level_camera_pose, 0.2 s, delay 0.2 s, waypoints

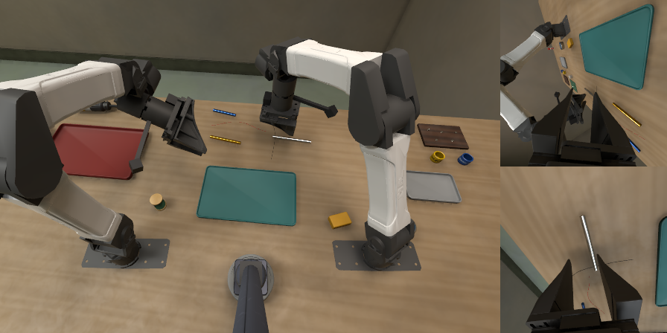R 128 581 510, 1 100 8, -24 8 -97, 45. L -119 487 353, 86 49 -12, -41 81 41, 36. Camera 631, 0 84 54, 100 0 0
R532645378501600508476508403045 L470622338586549488459581541036

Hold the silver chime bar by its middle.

R532645378501600508475508403037 L470621338587547487462582543036
